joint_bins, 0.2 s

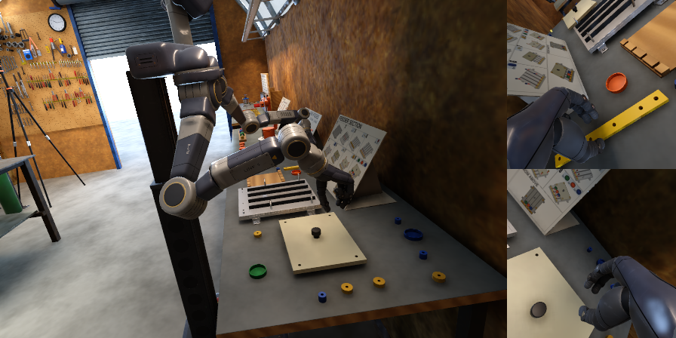R joints -76 -40 96 109 58 -74 -26, 400 -353 142, 1 0 -100, 94 34 1, 27, tips 15 25 124, 24 68 125, 6 68 125, -10 41 66, -21 39 59. L joints 49 50 -47 42 69 -96 -110, 487 362 42, 0 0 -100, 0 100 0, 31, tips 15 -23 125, 24 -69 125, 6 -70 126, -10 -41 66, -22 -39 60. Torso joints 714. Base. Camera 190 -1044 519, 1 94 -33, 99 -6 -14

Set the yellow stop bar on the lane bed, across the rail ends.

128 128 128 128 128 128 128 74 128 128 128 128 128 128 128 128 128 128 128 128 128 128 128 125 127 129 117 127 134 121 84 128 128 128 128 128 128 128 128 128 128 128 128 128 128 128 128 128 128 128
